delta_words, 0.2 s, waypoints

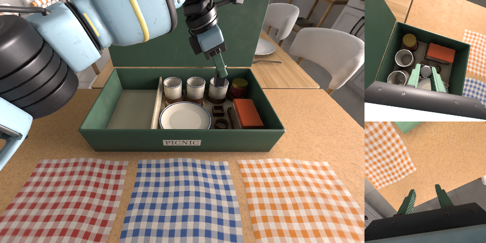R 440 204 225, 0 100 1, 27 -1 96, 50. L 108 219 391, 47 88 2, 5 -1 -100, 25. Base. Head 0 48. Camera 390, 0 74 67, 100 0 0

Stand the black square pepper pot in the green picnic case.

R right 0 L right 14 down 26 near 3 cw 3 close 25 B500500500
